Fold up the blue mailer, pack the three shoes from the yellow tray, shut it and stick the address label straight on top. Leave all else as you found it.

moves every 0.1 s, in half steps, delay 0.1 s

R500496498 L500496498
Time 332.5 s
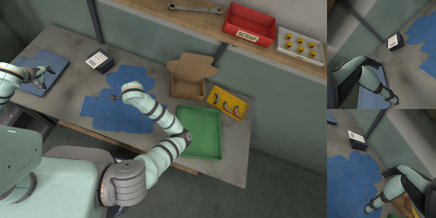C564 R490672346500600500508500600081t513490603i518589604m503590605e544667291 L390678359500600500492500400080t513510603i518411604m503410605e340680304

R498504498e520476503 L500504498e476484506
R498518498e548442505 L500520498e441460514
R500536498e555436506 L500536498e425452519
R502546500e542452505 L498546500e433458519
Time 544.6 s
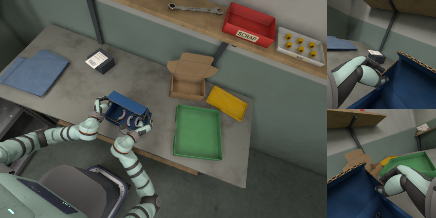C564 R505694323503534594600499497000t514535604i519546606m504546605e512710224 L460694345571534561565500424000t515466604i520454605m502455606e380714294

R485532485506498502500e472528468 L499530480504502494500e487520461
R489532487500500502500e470524474 L499528484500502498500e491518465
R493522492498500502500e473518484 L501516492498502500500e498510478
R498512498498500502500e479510491 L502508498496502502500
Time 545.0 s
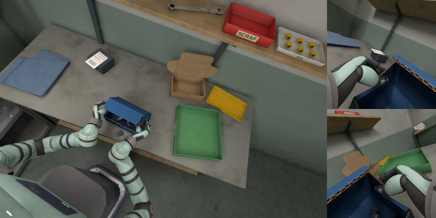C564 R504698320505529595600499495000t514534604i520546606m505546605e506715218 L458699342571530564567500426000t515466604i521455605m504455606e378718287

Re490504497
hold
hold
Rt501513495i498490496m500495498 L506502500
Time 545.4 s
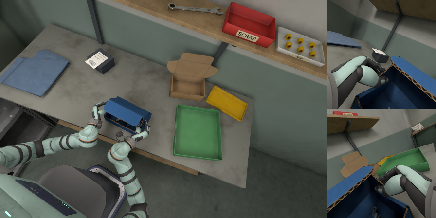C564 R504698320506529596600499494000t514534604i520545606m505545605e504715218 L458699342571530564567500426000t515466604i521456605m504455606e378718286

Rt500501500i500499500m500499500 Li495516492m500514492
Rt500499500i500501500m500501500
Rt500499500i499501500m500502500
R498502502496498500500t499499499i499501499m500502499
Rt499498499i500502499m500503499
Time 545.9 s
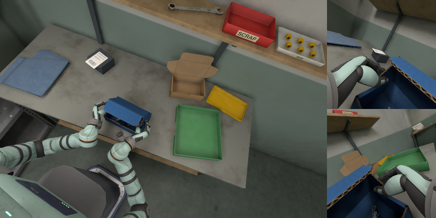C564 R504699320505530595600500495003t515532604i520548607m505547605e505715218 L458699342571530564567500426000t514466604i520456605m504455606e378718286

Rt499493500i500508499m500508500
Rm499506501
Rt499496501i498505500
Rt499498500i498500500m499500500
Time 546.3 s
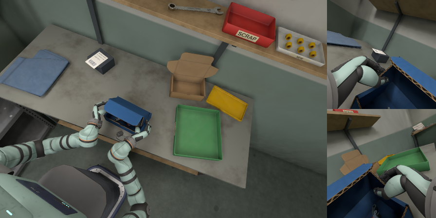C564 R503699320505531595600500495015t514526604i520555605m504554605e504715218 L458699342571530564567500426000t514466604i520456605m504456606e378718286

R497496486t499494500i498504500m499505500e491508489
R491490465t499489500i499509500m500510500e468520470
R490484451500496500500t500484500i500514500m500515500e463524455
R494484448498492498500t500482500i500517500m500516500e476516450
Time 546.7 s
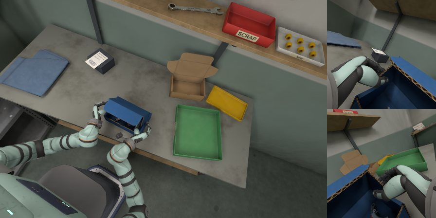C564 R502698314503531595600500496035t513516605i518563606m504563606e499719212 L458699342571530564567500426000t514466604i520456605m504456606e378718286

R507484451494484496500t500485500i500514500m500515500e500506446
R521486454489474493500m500509500e538492443
R527482462487468491500e571478449 Lt505476488m500514491
R524474470487468491500e584466464
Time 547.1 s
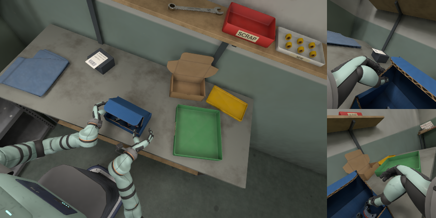C564 R505695304488538592599496514063t513502605i518577606m504577606e506717200 L458699342571530564567500426000t515466604i520456605m504456606e378718287

R517460483487468489500
R508448497487468487500
R505442508487468485500e578444523
R505440512487468485500e580432526
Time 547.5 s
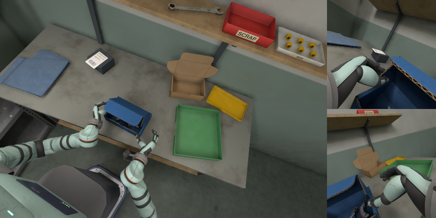C564 R507685303471549582592489538064t513501605i518577606m504577606e524707201 L458699342571530564567500426000t515467604i520456604m505456606e378718287

R503438512487468485500e576428529
R501440510487468485500e568426529
R487450521487472483500e551434546
R463466541486478477500e525448576
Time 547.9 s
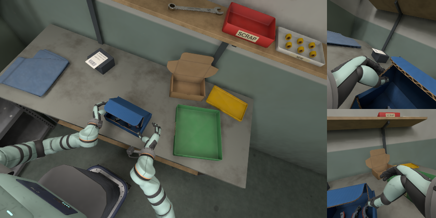C564 R507675305461559571580484557064t513501605i518577606m504577606e538692208 L458699342571530564567500426000t515467604i520456604m505456606e378718286

R442478558486482471500
R432484565488484469500
R428490565488486469500
R426490565488486469500
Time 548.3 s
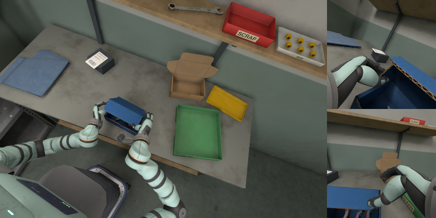C564 R493671319469576557566474571064t513501605i518577606m504577606e536684232 L459699342571530564567500426000t515467604i520456604m505456606e378718286

R428492561488486469500
R431498551490486467500
R435502541492486467500
R438508530492486469500
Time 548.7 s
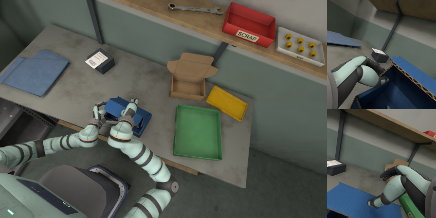C564 R479672331484586548550466580064t513501605i518577606m504577606e526676250 L459699342571530564567500426000t515467604i520456604m505456606e378718286

R447516520494488474500e471482538
R463526509497492486500
R478524500500496494500 Lt502487495i498508497m499507496
R490512497 Lt500499500i500500501m500500501
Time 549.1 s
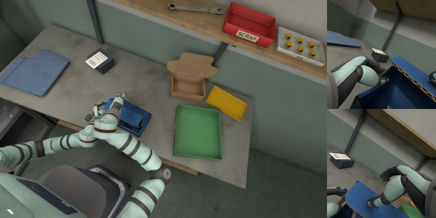C564 R471676334492590544540463583063t512501605i518577606m504577606e521675255 L458699342571530564567500426000t515467604i520457604m505456606e378718286

Lt500501500i500499500m500499500
Lt500501500i500499500m501498500
Lt500501499i500498499m501498499
Lt500502499i500498499m500497499
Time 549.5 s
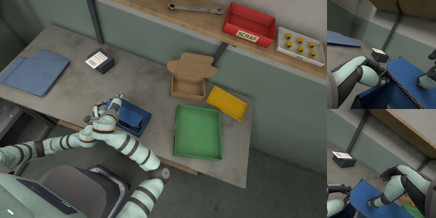C564 R470677334492589544540462584063t512501605i518577606m504577606e521675255 L459699342571531563566500425003t515469604i520454605m506454606e378718286

L502500498500500500500t499506500i500493500m500493500
Li499491500m499493500
Lt498504501i498494501m498495500
Li498498500
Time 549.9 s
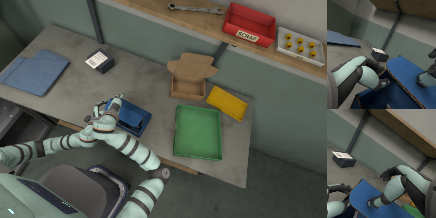C564 R470677334492589544540462584064t513501605i518577606m504577606e521675255 L459699342571531563566500425014t514474604i520447605m505447605e378718286

Rt501499500 L491494489t499505500i499496501m499495500
L480488471t499510500i499491500m499490500
L471484460500504502500t500515500i499486500m500485500
L467484464498508504500t500517500i500483500m500484500e474510470
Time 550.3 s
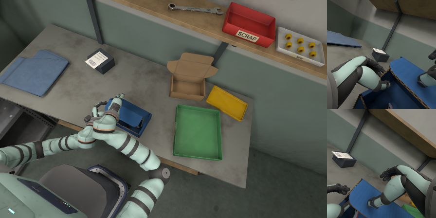C564 R470677334492589544540462584064t513501605i518577606m504577606e521675255 L455698337572532562565500424034t513484605i518437605m504437605e375720283

L462490477497512508500t500516500i500484500m500484500e466508472
L459492489495520514500e455502485
Rt499500500 L458494497493528521500e444496502
L458494501493530521500e439488516
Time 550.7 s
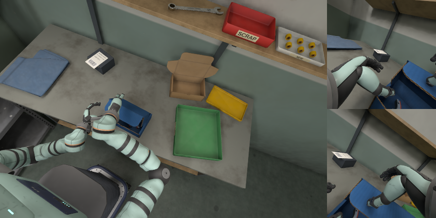C564 R470677334492589544540462584064t513501605i518577606m504577606e521675255 L447697333576542549553503415064t513499605i518422605m504422606e365720279

L466496506493530521500e442480530
L481496513493530519500e451474544
L494500523493530519500e460468555
L502502528493530519500
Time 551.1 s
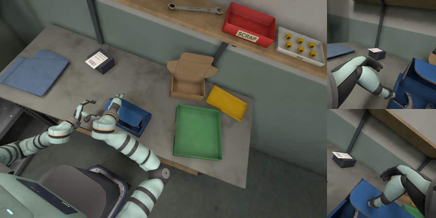C564 R470677334492589544540462584064t513501605i518577606m504577606e521675255 L442697335578554532535505406066t513500605i518422605m504421605e354715288

L504502530493530519500
L504504532493532519500
L506504532493532519500
L506502530493532517500
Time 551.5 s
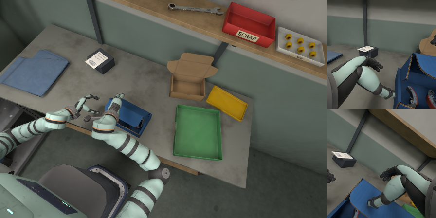C564 R470677334492589544540462584064t513501605i518577606m504577606e521675255 L443699343574567508508503400066t513500605i518422605m504421605e348706301

L506502530493530517500
L506502532493530519500e486442555
L506502530493532519500
L508504528495532514500
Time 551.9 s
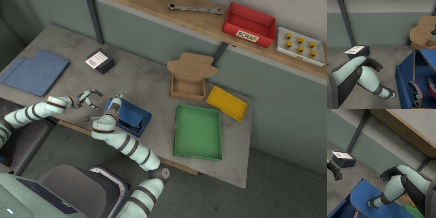C564 R470677334492589544540462584064t513501605i518577606m504577606e521675255 L444701349565575490487498401066t513500605i518422605m504421605e345693313

L508506526497534510500
L510508521498536504500
L511508519498536500500
L514508521500536498500
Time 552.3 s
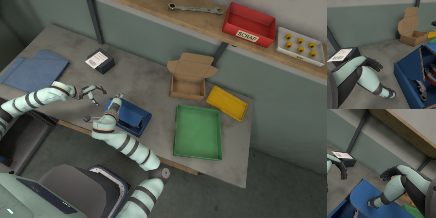C564 R470677334492589544540462584064t513501605i518577606m504577606e521675255 L446703354554578470459494409066t513500605i518422605m504421605e346687318

R496498498 L514510521500536498500
R490498503 L514510521500536498500
R486498505 L516508521500536498500
R482498505 L516510521500536498500
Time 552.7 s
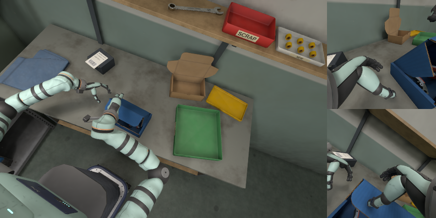C564 R469677335492590544540462584064t512501605i518577606m504577606e520675257 L449705359547577457438494422066t513500605i518422605m504421605e353685322

R482498505 L516510523500536500500
R484498505 L518508523500536500500
R488496503 L515504515500528498500
L508500505
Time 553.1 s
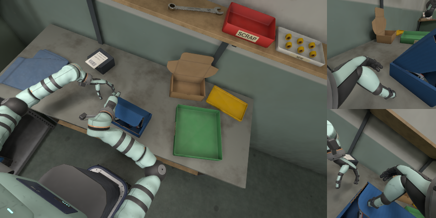C564 R465677336492590544540462584064t512501605i518577606m504577606e517675259 L452708364534576445419494441066t513500605i518422605m504421605e364683326

Rt501501500 L502498498502502500500
Rt501501500
Rt501501500
R497508492500502498500t501500499 L517506491498502498500
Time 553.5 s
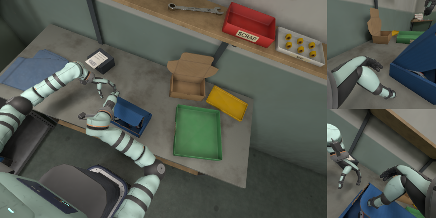C564 R465677336492589544540462584063t513502605i518577606m504577606e517675259 L452708364533577445418495443066t513500605i518422605m504421605e365683326

R493522482502504496500 L547524479494506496500
R490532479508504493500 L560530468492506497500
R492536476513504489500t500498500e501524486 L549528462494506496500
R492534478519502487500e507520485 L528516470
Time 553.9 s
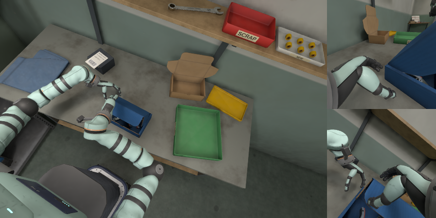C564 R463682334497588547540458581062t514503604i518577606m504577606e515680257 L462714359533573440415494447066t513500605i518422605m504421605e373687324

R493532484525500486500t499497501e509518483 L511504485500500498500
R495528492521500490500e509512485
R500526500514500495500t498497500 L500498498
R507526508504500498500
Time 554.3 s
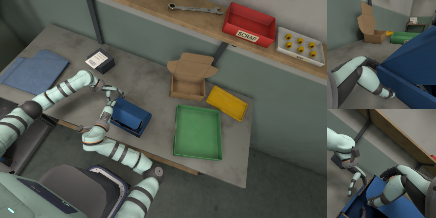C564 R462690332505579561537442573064t513501605i518577606m504577606e517683254 L464715356533572439415495448066t513500605i518422605m504421605e374688324

R511522513494500502500
R511520519484500507500t498499500 L500496498
R512520521479500512500t498500500
R509514515481500509500e503484508
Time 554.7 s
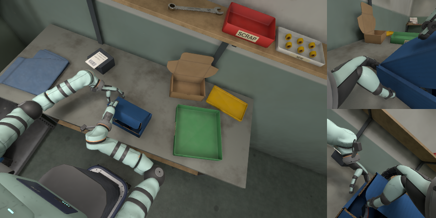C564 R464695336501585552539452578066t513499604i518577606m504577606e517682254 L464716356533572439415495448066t513500605i518421605m504421605e374688324

R506506506490500505500t498502500
hold
Rt497503500
hold
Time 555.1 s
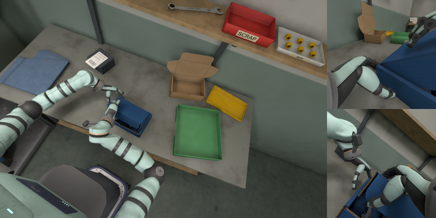C564 R465696336499588548541457580065t513499604i518577606m504577606e517681255 L464716356533572439415495448066t513500605i518421605m504421605e374688324

Rt497503500 Li500501500
hold
Rt497504501 L502498498
hold
hold
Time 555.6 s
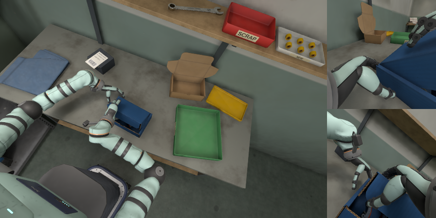C564 R465697336499588548541457580064t513500605i518577606m504577606e517681255 L464716357533572439415495448066t513500605i518421605m504421605e374688324

Rt497503500 L500498498
hold
R502498500500500500500
R502500502490500505500
R504502502481502509500
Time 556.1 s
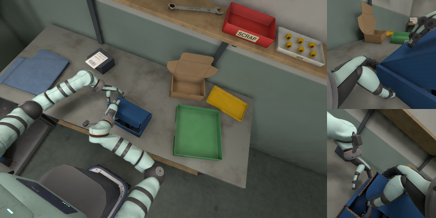C564 R465697337498588547541458581064t513501605i518577606m504577606e517681255 L464716357533572439415495448066t513500605i518421605m504421605e374688324

R504510502481502509500t497503500 Li500502501
R502516500484500507500
R500518496 Li499502500
R497518492500500500500
